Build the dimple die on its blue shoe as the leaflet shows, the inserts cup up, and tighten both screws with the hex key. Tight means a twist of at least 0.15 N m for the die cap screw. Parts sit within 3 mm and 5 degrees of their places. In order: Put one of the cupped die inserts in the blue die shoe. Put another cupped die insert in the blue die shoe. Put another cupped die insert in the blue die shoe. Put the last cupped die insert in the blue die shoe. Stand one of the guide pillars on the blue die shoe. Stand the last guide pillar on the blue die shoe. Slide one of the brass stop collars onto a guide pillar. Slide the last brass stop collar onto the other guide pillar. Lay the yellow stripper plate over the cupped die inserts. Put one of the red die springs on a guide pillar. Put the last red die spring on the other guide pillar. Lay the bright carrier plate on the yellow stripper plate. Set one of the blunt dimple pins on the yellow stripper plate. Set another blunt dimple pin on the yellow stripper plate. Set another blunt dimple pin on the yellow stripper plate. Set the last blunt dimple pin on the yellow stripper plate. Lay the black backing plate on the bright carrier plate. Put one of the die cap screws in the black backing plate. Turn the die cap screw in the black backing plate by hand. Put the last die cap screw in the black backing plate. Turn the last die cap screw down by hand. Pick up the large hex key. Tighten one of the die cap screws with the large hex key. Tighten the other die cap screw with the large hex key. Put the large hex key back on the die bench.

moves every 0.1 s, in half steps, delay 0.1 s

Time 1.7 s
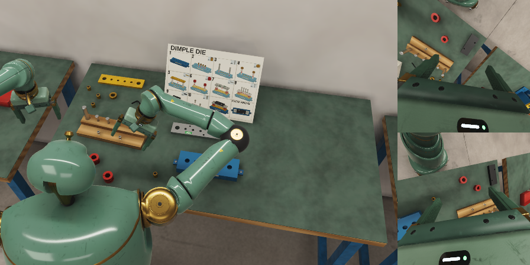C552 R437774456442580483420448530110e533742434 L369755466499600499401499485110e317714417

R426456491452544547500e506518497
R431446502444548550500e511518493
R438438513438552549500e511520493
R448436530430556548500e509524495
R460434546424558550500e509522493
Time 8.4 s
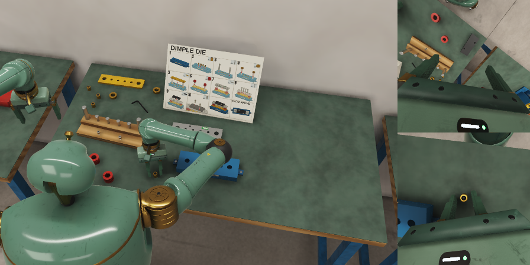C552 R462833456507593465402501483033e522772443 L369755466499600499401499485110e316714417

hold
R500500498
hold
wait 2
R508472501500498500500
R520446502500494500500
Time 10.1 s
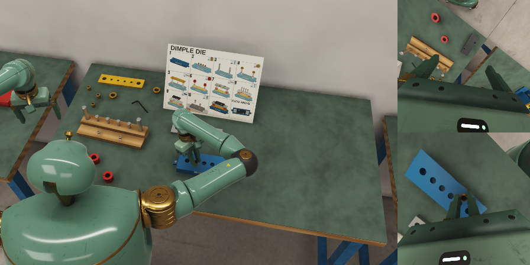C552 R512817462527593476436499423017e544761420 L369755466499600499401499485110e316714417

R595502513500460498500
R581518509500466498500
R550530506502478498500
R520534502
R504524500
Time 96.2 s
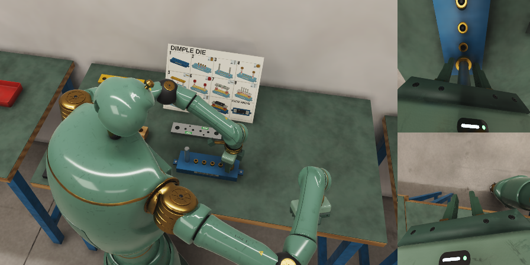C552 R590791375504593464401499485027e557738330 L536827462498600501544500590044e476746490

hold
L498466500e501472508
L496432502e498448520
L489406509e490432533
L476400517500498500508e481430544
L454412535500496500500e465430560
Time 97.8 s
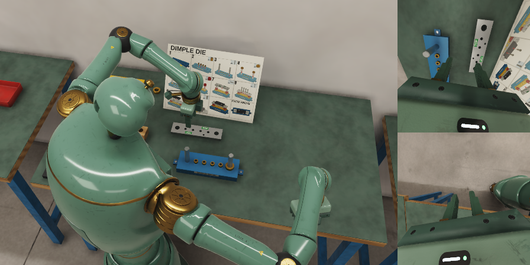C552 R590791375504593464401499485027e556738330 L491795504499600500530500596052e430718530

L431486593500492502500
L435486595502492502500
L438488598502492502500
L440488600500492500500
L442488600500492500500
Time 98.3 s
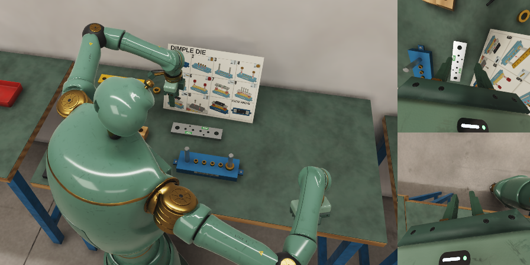C552 R590791375504593464401499485027e556738330 L477792527499600500523501597052e407720534

L444488600502492500500
L448488601502492502500
L450488603502492502500
L452488603500492500500e474500497
L454498603500492500500
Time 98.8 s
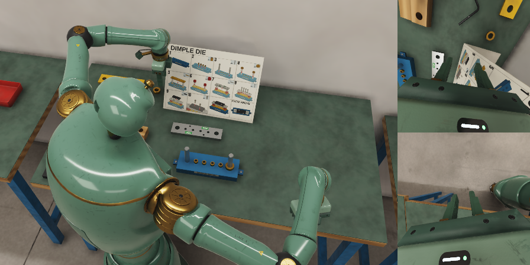C552 R590791375504593464401499485027e556738330 L464789554499600499516501599052e395722534

L456512602502492500500
L459542590502492500500
L467568573502494500500
L481592546
L491606523502498500500
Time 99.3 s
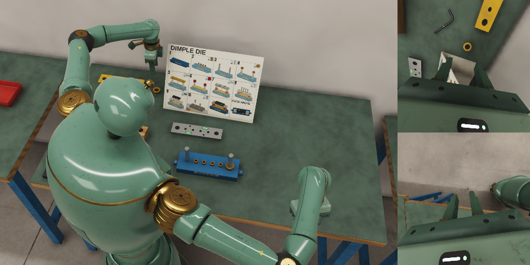C552 R590791375505593464401499485027e556738330 L455802574499600498511502599052e398729535

L497610508
L500602500e522540499
L500580498
L502556498
L500530498
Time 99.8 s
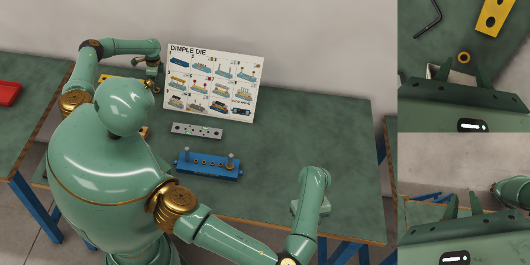C552 R590791375505593464401499485027e557738330 L454826575499600499510501599052e404739535

hold
hold
hold
L500500500
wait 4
L502518500
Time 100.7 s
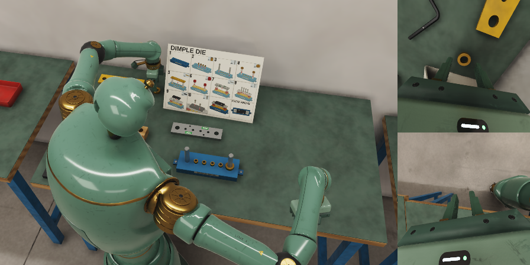C552 R590791375504593464401499485027e557738330 L455827575499600499510501599052e404740534

L502536502502500498500
L500540500
L500530500
L500516500
L500504500
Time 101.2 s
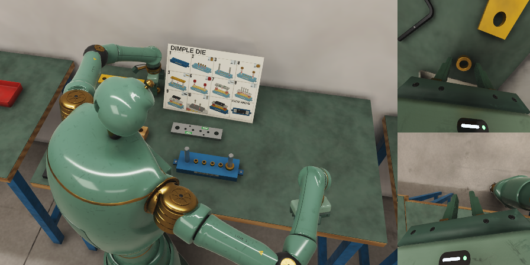C552 R590791375504593464401499485027e557738330 L455835575499600500510500599052e407745534

hold
L500498500500500500460
L500500500500500500460
L500500498500500500465
hold
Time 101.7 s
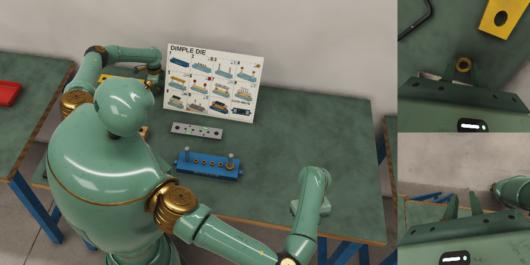C552 R590791375505593464401499485027e557738330 L455835575500600500510500599034e407745534

hold
hold
L498468500
L498434500
L498406500e475448507
L500392498
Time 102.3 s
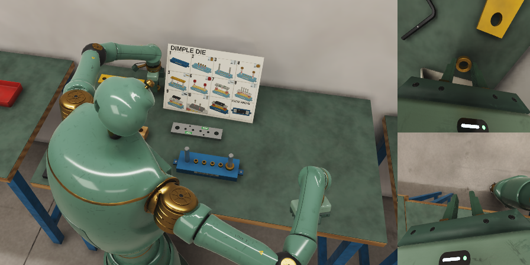C552 R590791375504593464401499485027e557738330 L455824575500600501511500599034e402738535

L500386498
L503388492
L510400469
L521418444498502502500
L530448419
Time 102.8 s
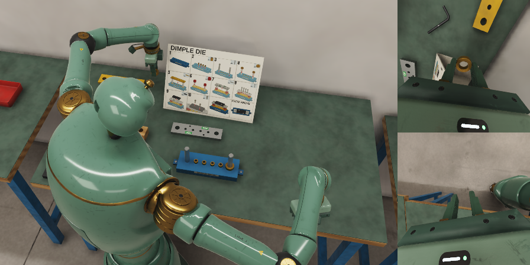C552 R590791375504593464401499485027e557738330 L457797570499600501511499599034e395726534

L536476401498502500500e492474497
L538494394498504500500e500480498
L540498394
L541500392498502500500
L541500392
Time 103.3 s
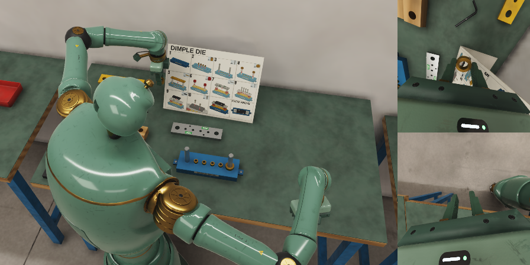C552 R590791375504593464401499485027e556738330 L467794543499600501513499599034e396722534

L541500392498502500500
L539500392498504500500
L539500392
L540498394500502500500
L540498394500502500500e575480497
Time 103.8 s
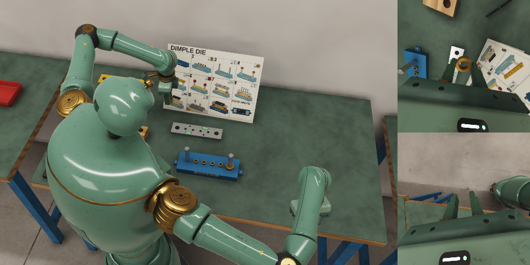C552 R590791375505593464401499485027e556738330 L475795518499600501515500599034e410719534

L538500394498504500500e580480489
L538500394
L538500394
L538500394498502498500
L538502396
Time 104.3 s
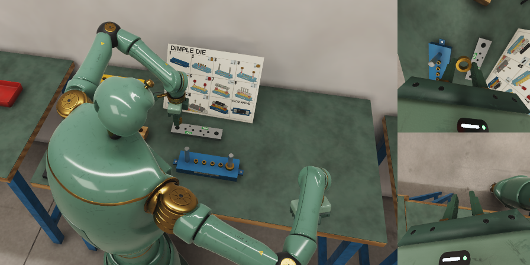C552 R590791375505593464401499485027e556738330 L485795490499600501517500599034e432715529

L535514403500504500500
L530528419
L518538450
L507540479
L500526496
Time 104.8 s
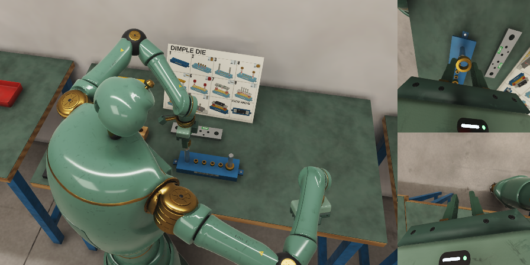C552 R591791375504593464401499485027e557738330 L493802470499600501519499598034e449718521

hold
hold
hold
hold
hold
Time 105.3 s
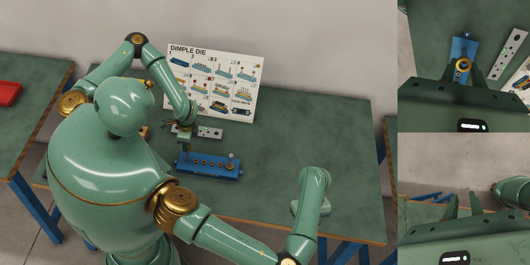C552 R590791375504593464401499485027e556738330 L493803470499600501519499598034e450719521

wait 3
L500506502
L498514502500500502500
L498516500
L500512500
L500510500
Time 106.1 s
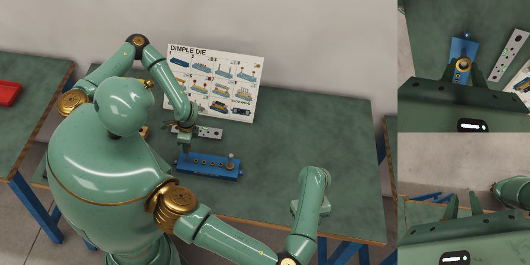C552 R590791375504593464401499485027e556738330 L493806471498600500519500598034e450721521

L498510500
hold
hold
hold
L500522500
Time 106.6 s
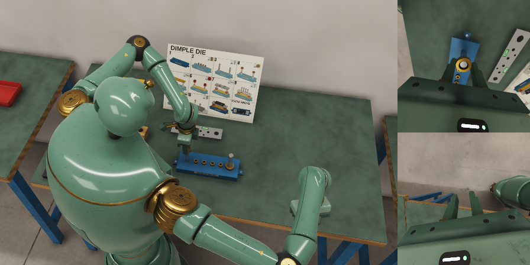C552 R590791375504593464401499485027e556738330 L493808471499600500519500598034e450722521

L500544500
L498556500
L498554500
L498554500
L500550498
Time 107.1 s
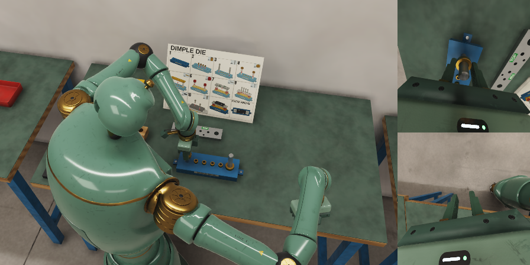C552 R590791375504593464401499485027e556738330 L492821471498600500519500598034e452732520

L500540500
L500526500
L500512500
hold
hold
hold
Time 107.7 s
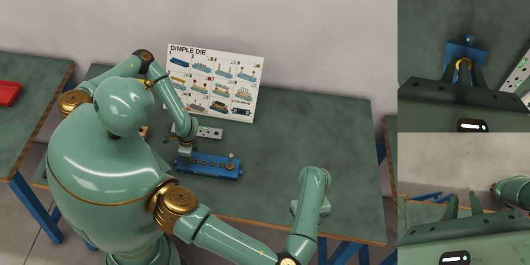C552 R590791375505593464401499485027e556738330 L493827470499600500519500598034e453737520

L500502500500500500510
L500500500
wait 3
L498498500
hold
hold
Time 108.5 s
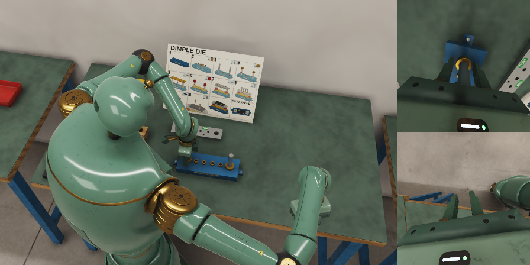C552 R590791375504593464401499485027e556738330 L493827470499600500519500598044e453737520

L494468501
L485438504500500500532
L454434515
L421450525500500500500
L403466537
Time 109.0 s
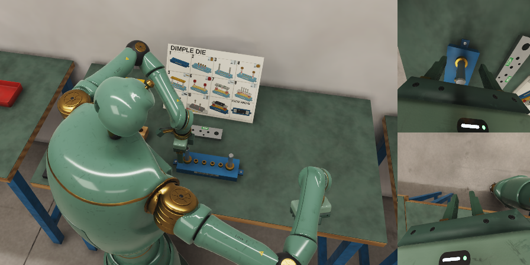C552 R590791375504593464401499485027e556738330 L481815475499600500519500598076e445727525

L400476547
L401482555
L406486564
L411490572
L416494579e340524510
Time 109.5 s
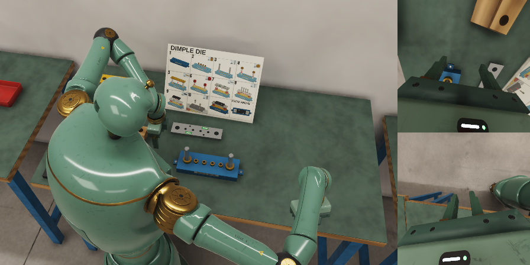C552 R590791375504593464401499485027e556738330 L460811489499600500519500598076e413723534

L424498586e335532495
L427502592e352532477
L435506595
L440508600
L444508602
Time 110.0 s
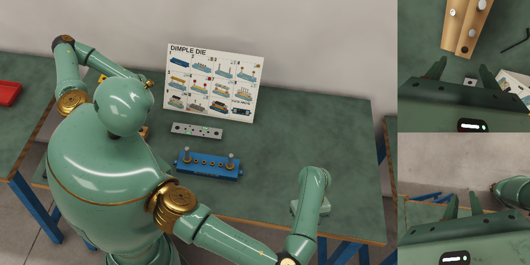C552 R590791375504593464401499485027e556738330 L441811516499600500519501598076e376730529

L446508604
L448510603
L450512603
L452512605
L454512605
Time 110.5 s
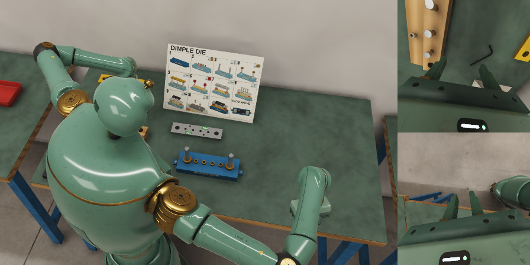C552 R590791375504593464401499485027e556738330 L429814543499600499519501598076e365732523

L456512606
L455512608
L455512608
L457512608502500498500
L460514606e543498525
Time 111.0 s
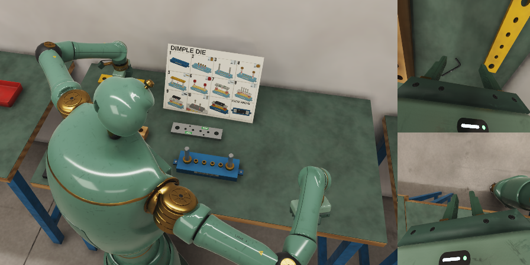C552 R590791375505593464401499485027e556738330 L418818571500600499519501598076e369733525

L460516604502500500500
L462522598
L468532585
L479540556
L489540527
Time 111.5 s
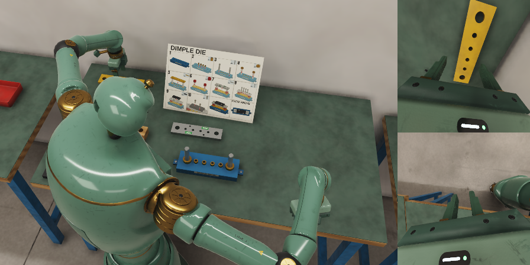C552 R590791375505593464401499485027e556738330 L411826591500600499519501598076e384737532

L495526509
hold
hold
L500500500
hold
hold
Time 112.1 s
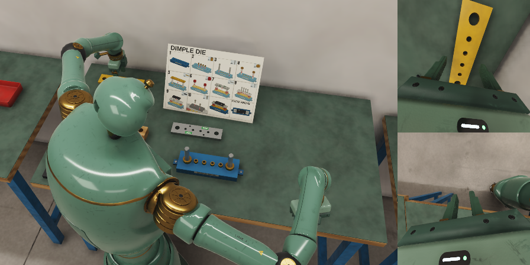C552 R590791375504593464401499485027e556738330 L411828592499600500519500598076e387740532

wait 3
L498518500
L498536500
L500540498
L502530500
L500516500
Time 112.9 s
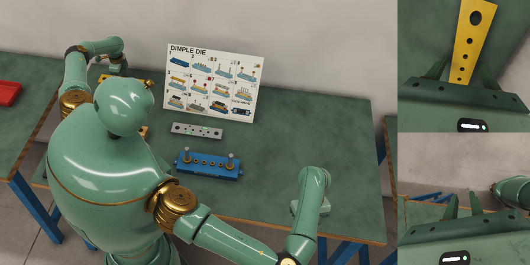C552 R590791375504593464401499485027e556738330 L411835592499600499519501598076e390744532

hold
hold
L498500500500500500460
L498500500500500500460
L500498500500500500460
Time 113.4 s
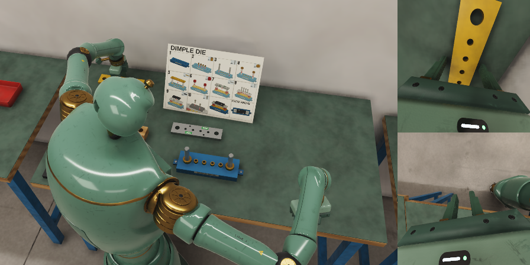C552 R590791375504593464401499485027e556738330 L411836592500600500519501598055e391745532

L500498498500500500460
L500498500500500500490
L500498500500500500490
L500498500500500500490
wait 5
L505468493
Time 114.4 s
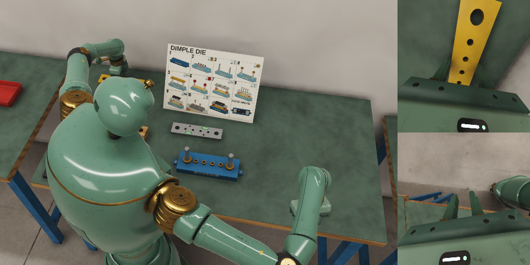C552 R590791375505593464401499485027e556738330 L411836592499600499519501598056e391745532

L512440481
L529432455e445438492
L549438427e443450487
L561450410e451466486
L563458409
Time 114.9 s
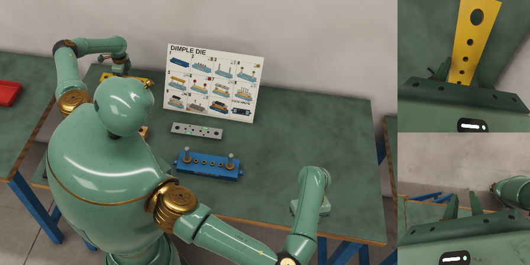C552 R590791375504593464401499485027e556738330 L421822576499600500519500598056e378733530

L561466406
L563464407
L565464407
L567466409
L569466411e517488508
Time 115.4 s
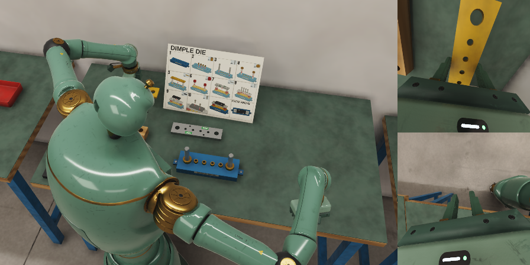C552 R590791375504593464401499485027e556738330 L435816555499600500519500598056e374731528

L569466411e533480514
L571468412
L571470412
L573470412
L574470414
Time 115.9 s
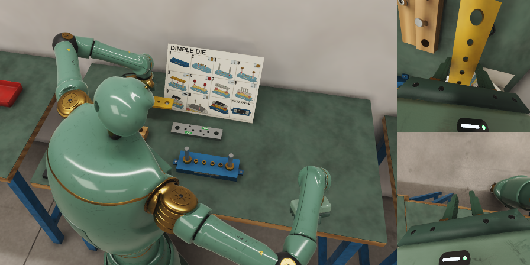C552 R590791375505593464401499485027e557738330 L455809530499600500519500598056e386726532

L578472416
L580476419
L580478421
L581480423e605474498
L585480425
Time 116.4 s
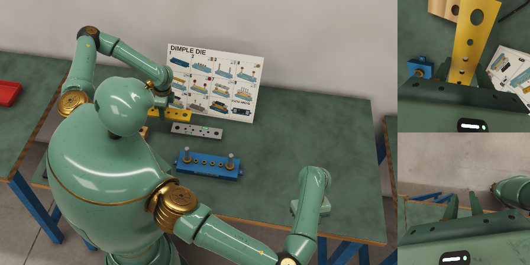C552 R590791375505593464401499485027e557738330 L473805511499600500519500598056e411721534

L589482428
L591486430
L592486432
L592486434
L594488436
